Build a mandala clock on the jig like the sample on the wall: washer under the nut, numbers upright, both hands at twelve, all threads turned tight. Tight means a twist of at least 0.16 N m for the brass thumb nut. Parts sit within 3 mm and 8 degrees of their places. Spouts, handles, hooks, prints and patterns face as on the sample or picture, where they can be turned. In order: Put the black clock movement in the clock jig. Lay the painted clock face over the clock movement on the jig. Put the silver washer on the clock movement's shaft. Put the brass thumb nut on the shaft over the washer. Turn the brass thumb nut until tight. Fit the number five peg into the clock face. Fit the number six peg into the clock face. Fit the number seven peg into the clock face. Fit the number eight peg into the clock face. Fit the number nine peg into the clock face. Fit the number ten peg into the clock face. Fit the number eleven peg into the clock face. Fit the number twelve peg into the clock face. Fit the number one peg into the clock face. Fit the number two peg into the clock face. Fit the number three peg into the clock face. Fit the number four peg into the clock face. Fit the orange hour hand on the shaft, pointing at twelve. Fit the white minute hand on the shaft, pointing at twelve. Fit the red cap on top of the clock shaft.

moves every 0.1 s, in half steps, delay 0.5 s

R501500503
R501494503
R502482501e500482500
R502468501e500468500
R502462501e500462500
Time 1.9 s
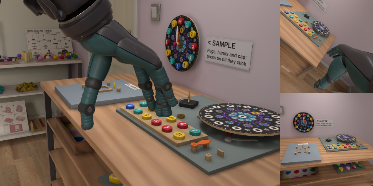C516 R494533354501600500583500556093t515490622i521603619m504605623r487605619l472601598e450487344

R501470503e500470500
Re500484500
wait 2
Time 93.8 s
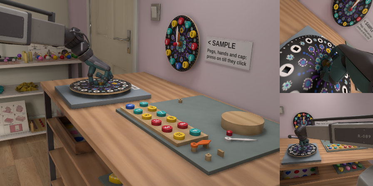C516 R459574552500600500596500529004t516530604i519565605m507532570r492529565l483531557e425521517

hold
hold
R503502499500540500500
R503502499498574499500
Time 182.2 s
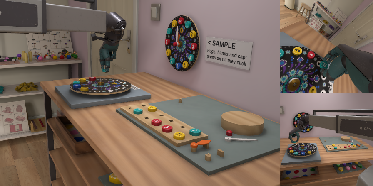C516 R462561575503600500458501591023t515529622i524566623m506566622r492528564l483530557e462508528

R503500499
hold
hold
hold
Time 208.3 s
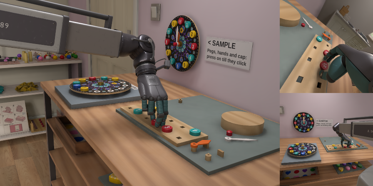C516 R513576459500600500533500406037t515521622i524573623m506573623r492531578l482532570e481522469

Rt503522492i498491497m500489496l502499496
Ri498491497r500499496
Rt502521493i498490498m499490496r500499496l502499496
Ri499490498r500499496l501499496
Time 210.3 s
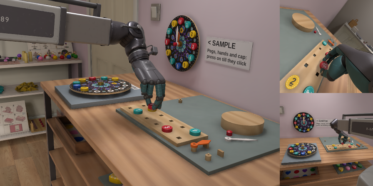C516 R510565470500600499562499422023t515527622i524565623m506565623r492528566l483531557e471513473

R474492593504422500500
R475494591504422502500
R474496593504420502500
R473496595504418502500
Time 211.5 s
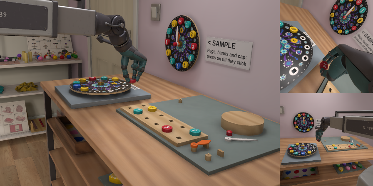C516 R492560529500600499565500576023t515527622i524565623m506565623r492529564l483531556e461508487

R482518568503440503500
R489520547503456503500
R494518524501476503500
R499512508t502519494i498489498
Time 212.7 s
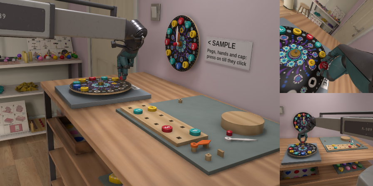C516 R482566565499600500465500594023t515527622i524564623m506565623r492529564l483531556e480514521

R501506498503506503500
R503508499
R503506499500502500500
R503504499
R501502498t501516495i499493498m500493498
Rt500505499i499497500m500498500
Rt500499500i499500500m500501500r500500501
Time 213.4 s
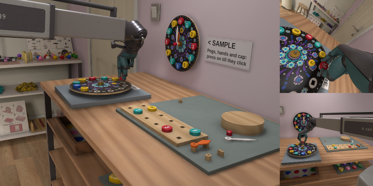C516 R482567565498600501468498595023t515527622i524564623m506565623r492529564l483531556e480515520

Ri499500500r500500501
Rt500499500i500501500r500500499
Rm500501500r500500499
Rt500497500i501503500m500503500
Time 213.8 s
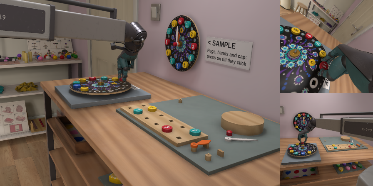C516 R482568565498600501468499595023t515527622i524565623m506565623r492529564l483531556e480516520

Rt500494500i500507500m500507500r500500503l500500503
Rt501495500i500507500m500506500r499500503l500500505
Rt501499500r499501509l500501510
Rt500502500i500501499l500501506
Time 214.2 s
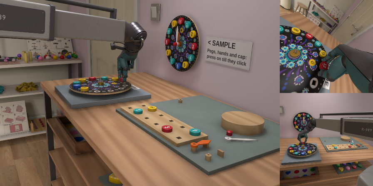C516 R482568565498600501468499595027t514525622i523566623m506566623r493529565l483531557e480516520

Rt500502500
Rr500501503l500501502
R503490499t500497500i500504500m500504500r500501503l500501502
R503482499t500493500i500508500m500507500l500501502
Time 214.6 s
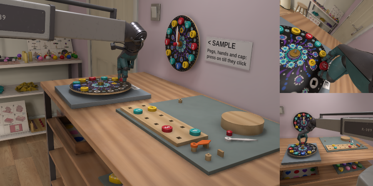C516 R482568565498600501468499595037t515520622i524572624m506572623r493529567l483530559e480516520

R501482498t500490500i500510500m500510500r499501503l500501505
R501488498t500488500i500511500m500511500
Rt500488500i500511500m500511500
R503498499t500488500i500511499m500511500
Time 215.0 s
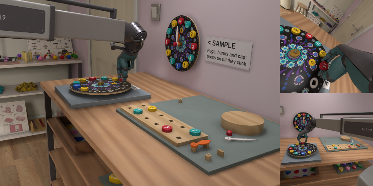C516 R482568565498600501468499595037t515522622i524573623m506573623r492530574l482531565e480516520

Ri500508499m500509500l500500501
hold
R501498498
R500498496500506500500
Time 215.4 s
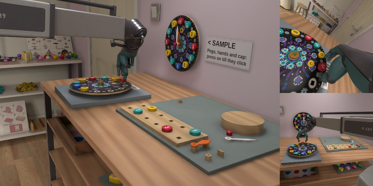C516 R482565565498600501468499595060t515510622i524585623m506585623r491531578l482532570e480513520

R497498492500516500500
R492498488500534500500
R486496481500556500500
R483496478500572500500
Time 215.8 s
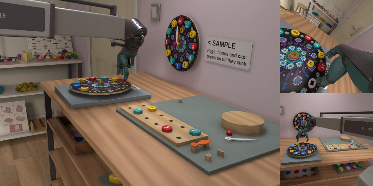C516 R482564565498600501468499595079t515501622i524594622m506595623r491531579l482532570e480513520

R480494474501578498500
R480494474500578496500
R480496474501578492500
R484496480501566487500
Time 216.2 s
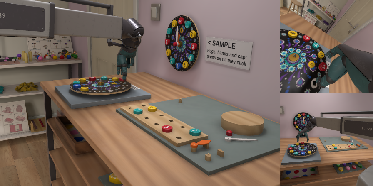C516 R481564564498600501481499598080t515501622i524595622m506595623r491531579l482532570e476513517

R488496486502546486500
R495496491501526487500
hold
R501500498
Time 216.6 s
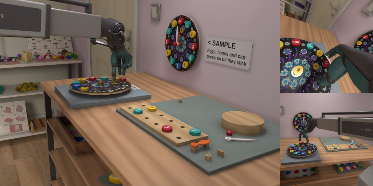C516 R476563558500600502541498591080t515501622i524595622m506595623r491531579l482532570e452512509

hold
hold
hold
R500506500502500496500
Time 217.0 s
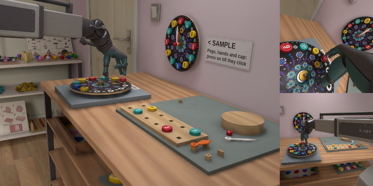C516 R474563556508600503565493576080t515500622i524595622m506595623r491531579l482532570e443512509

R500512500502500494500
R499518497503498493500
R500520496501498492500
R501514498502500494500
R503510499
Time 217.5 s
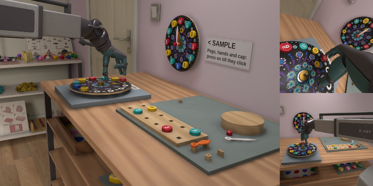C516 R474563556509600502565492575080t515500622i524595622m506595623r491531579l482532570e442513509

R503510499501500498500
R501512498
R499522497493500506500
R498530495488502512500m501498500
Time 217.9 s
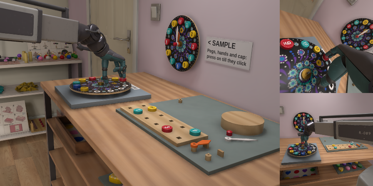C516 R474567556515599504564488576080t515500622i524595622m506595623r491531579l482532570e440517508

R498530495489502511500t501498500
R499528493i500496501m501493501
Rt502495500i500494502m501490502
R500526496t502494500i500493502m501488502
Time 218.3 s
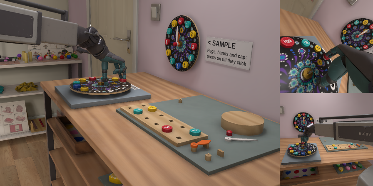C516 R474568556516599505564486576081t515501622i524596621m506597623r491531579l482532570e439519508

R503518499497500501500t502493500i500491502m501487502
R506508502503498497500t502493500i500491502m501486502
R504496502503498497500t502493500i500491502m500486502
R503486499503500499500t502495500m500488501
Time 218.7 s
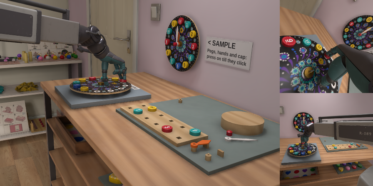C516 R473569555512599501565491575082t514504622i524600620m506602621r491531579l482532570e440518510

R503478499500500506500t501499500
R504476500497500512500t499503500i500503500m500500499
R504482500498500510500i500505499m500507499
R504488500498500506500t499503500m500508499
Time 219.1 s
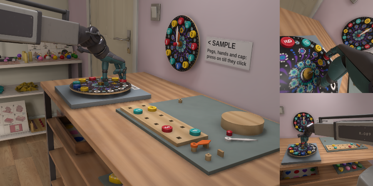C516 R474568556515599504564488576081t515498622i524593622m506595623r491531579l482532570e440518509

R502494501497500503500m500506500
R502498501
hold
hold
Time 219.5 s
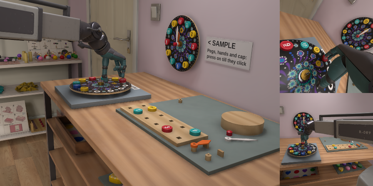C516 R474564556510599503565491576077t515499622i524592622m506589623r491531579l482532570e442514509

R501506498502500496500
R500514496502500494500
R500520496503500493500
R499520497504500491500
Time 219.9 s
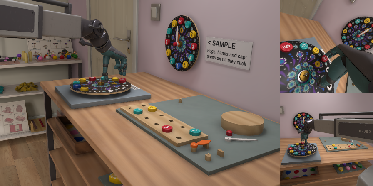C516 R474563556509600501565493576080t515500622i524594622m506595623r491531579l482532570e442513510

R499514497
R501510498
R504508502499500502500
R504510502496502505500
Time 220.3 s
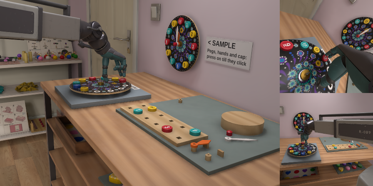C516 R474565556511599502565491576080t515500622i524594622m506595623r491531579l482532570e441514509

R502522501490502509500
R499534497487500510500
R498532495490500509500m500495501
R499530493
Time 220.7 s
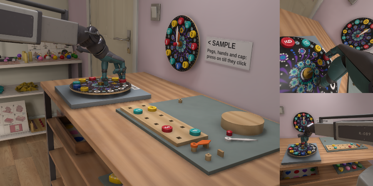C516 R474568555515599504564487576080t515500622i524594622m506595623r491531579l482532570e439518508

R499530493t501497501i500497501m501493502
R499530493t501496501i500496501m501492502
R499530493t501495500m501491502
R497530492t501493500i500495501m501489502
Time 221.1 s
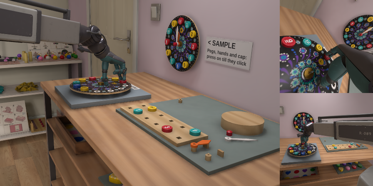C516 R473569555511599499565493576081t514503622i524597621m506599622r491531579l482532570e441518511

Rt501492500i500495501m501488502
Rt501491500i500494501m501486502
Rt501490500m501485502
R500528496t502489500i500494502m501483502
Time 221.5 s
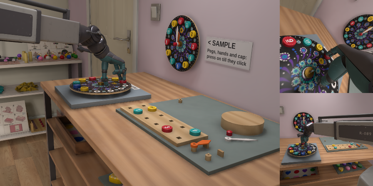C516 R473569555511599500565493575080t514504622i524597621m506601622r491531579l482532570e441518511

R504518500500500500500t502488500i500494502m501482502
R507506503506498496500t502488499m501482501
R506494502506498496500i500496501m500484501
R503484499503500497500i500501500m500490500
R503476499501500503500t500501500i500503500m500499500
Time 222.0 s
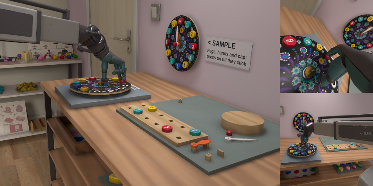C516 R473569555511599500565493575079t515505622i524596621m506601622r491531579l482532570e441518510

R504476500500500511500t499506500i500504499m500509499
R504482500497500512500t499507500m500512499
R504488500t499505500
R502494501497500503500
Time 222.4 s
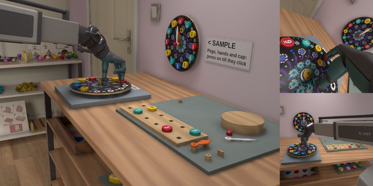C516 R474568556514599503564488576079t516493622i524590623m507584624r491531579l482532570e440518509

hold
hold
hold
R506494485500492500500t500503500i500497501m499496500
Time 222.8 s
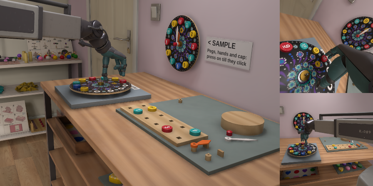C516 R474563556509600502565492576080t516499622i524594622m507592623r491531579l482532570e442514509

R513484469502480501500t500507500i500493501m499493500
R521480444501464503500t500510500i500490501m500490500
R530480419498450504500t500511500i500489500m500489500
R536490403498440504500t500509500i500489500m500489500
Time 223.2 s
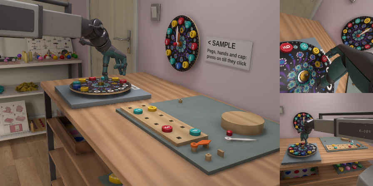C516 R474563556508600501565494576080t515500622i524594622m507595623r491531579l482532570e443512510

R538500394498436506500t500507500i500495500m500490500
R539504393498434506500t500505500i500495500m500495500
R539504393498434504500t500506500i500496500m500496500
R541508391498434504500t500499500i500497500
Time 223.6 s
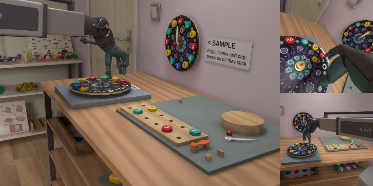C516 R478559545507600503545495589060t515509622i524584623m506585623r491531579l482532570e451509497

R541510391496434505500t501513497i499490499m500489497r501499496l501500498
R539512391496434505500t499498500i500499500m500499500r500500499l500500501
R539516391497434503500t499501500m500502500l500500501
R539522393495436502500t499497501
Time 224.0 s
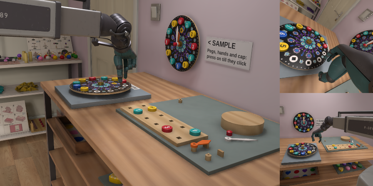C516 R484559526504600503506496600046t516517622i524578623m506576623r491531579l482532570e464509481

R537524401493440501500
R528524423495452502500
R520524448495468502500
R511520474496484500500
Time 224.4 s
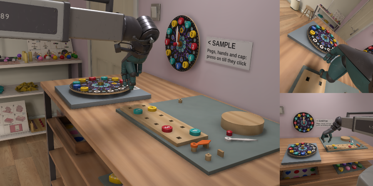C516 R492561503501600503459497591034t516522621i523572623m506570622r491531578l482532569e483510466

R505514489497494501500
hold
hold
R502500501
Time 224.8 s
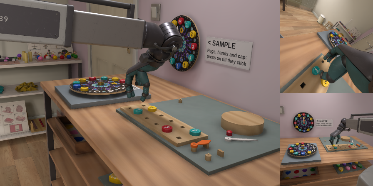C516 R499567484500600501426499567039t515520622i524574623m506575622r491531578l482532570e500514456

hold
hold
R502506501
R502510501
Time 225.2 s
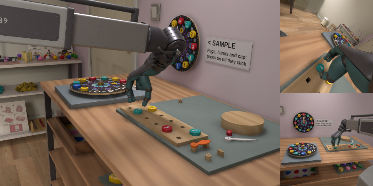C516 R499568482500600500424500565039t515520622i524574623m506575622r491531578l482532570e501516456

R504518500
R504524500
R504526500
R502524501
R500518500
R500510500
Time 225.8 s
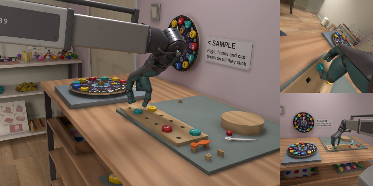C516 R499570482500600500424500565039t515520622i524574623m506575622r491531578l482532570e501517456

hold
R503502499
Rt500503500i500497500m500497500
Rt500507500i500494500m500494500
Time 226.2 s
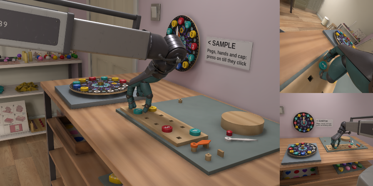C516 R500575482500600500424500565039t515520622i524574623m506575622r491531578l482532570e502521456

Rt500510500i500491500m500491500
Rt500509500i500492500
Rt501505499i500498500m500499500r500500499l501500500
Rt502510497i499496499m500497498r501499496l501500497
Rt502517494i498493498m500493497l502499496
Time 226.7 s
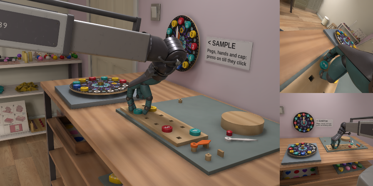C516 R500576482500600500424500565037t515521622i524573623m506573622r491531578l482532570e502522456

R500502500500500500500i499492498m500492497r500499496
Rt501514496i499491498m500492498r500499496l502499496
Rt501511497i499492498m500494498r500499496l501499496
Ri499493499r500499496l501499496
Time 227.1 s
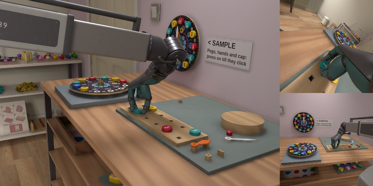C516 R500576482500600500424500565026t514526622i524567623m506568623r491531578l482532570e501522456

Rr500499496l501499496
Rr500499496
R502498501
R502494501r500499496l500501498
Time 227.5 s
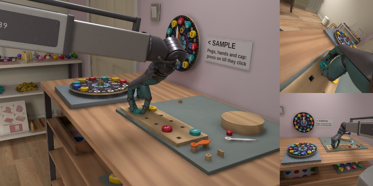C516 R500576482500600500424500565023t515529621i524567623m506567622r492530575l483531566e501522456

R503486499
R503474499r500500496
R500468504500506500500r500500496l500501499
R496466514500520500500
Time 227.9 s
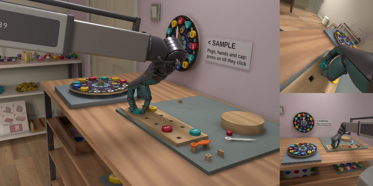C516 R500576482500600500424500565024t515529621i524567623m507567622r492529570l484530560e501522456

R495470528500538500500
R494474541500558500500
R490480550500570500500t501512496m499494498r500501498
R487486557500576500500t501514496i499491498m499493498
